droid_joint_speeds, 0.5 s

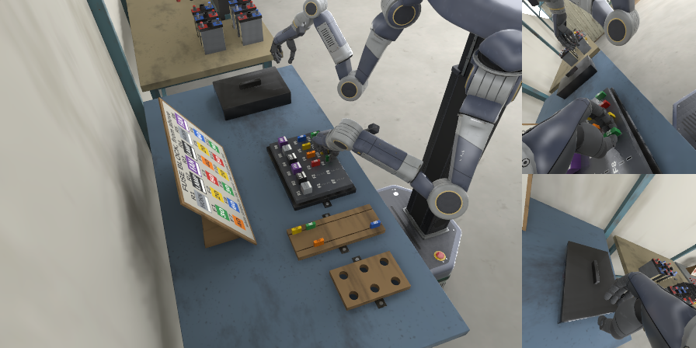R joints 19 27 29 117 -3 -105 -17, 383 -450 167, 0 1 -100, 83 -56 0, 30, tips 15 25 124, 21 69 125, 4 69 125, -12 70 122, -28 72 109. L joints 36 38 -76 98 64 -76 -41, 383 -8 63, 0 -3 -100, 0 100 -3, 3, tips 15 -38 124, 24 -56 125, 7 -56 124, -10 -43 56, -22 -41 51. Torso joints 590. Base. Camera 785 795 993, -13 -65 -75, -95 29 -8

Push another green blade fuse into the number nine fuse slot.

[0.00, 0.00, 0.00, 0.00, 0.00, 0.00, 0.00, 0.68, 0.000, 0.000, 0.000, 0.000, 0.000, 0.000, 0.000, 0.000, 0.000, 0.000, 0.000, 0.000, 0.000, 0.000, 0.000, 0.01, -0.03, -0.02, -0.03, -0.02, 0.02, -0.03, 1.00, 0.000, 0.002, 0.002, 0.001, -0.003, 0.002, 0.000, 0.000, 0.000, 0.000, 0.000, 0.000, 0.000, 0.000, 0.000, -0.001, 0.000, 0.000, 0.000]
